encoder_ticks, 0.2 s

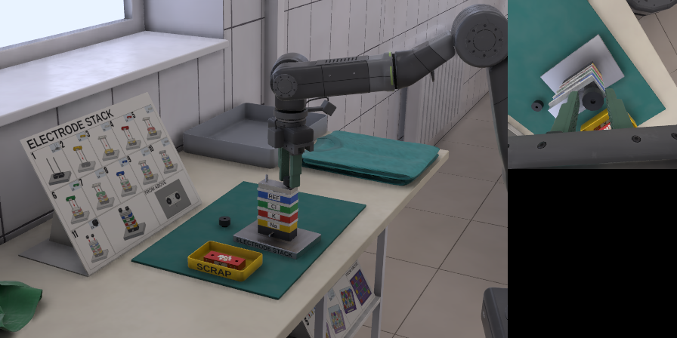R joints 1 32 66 0 82 143, 598 -72 160, 0 0 -100, -60 80 0, 33. Torso joints 374. Camera 446 1399 739, 14 -92 -35, -99 -15 0
2056,2418,2795,2049,2981,3670,33,374

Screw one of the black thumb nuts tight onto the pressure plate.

2056,2415,2799,2050,2975,3352,33,374
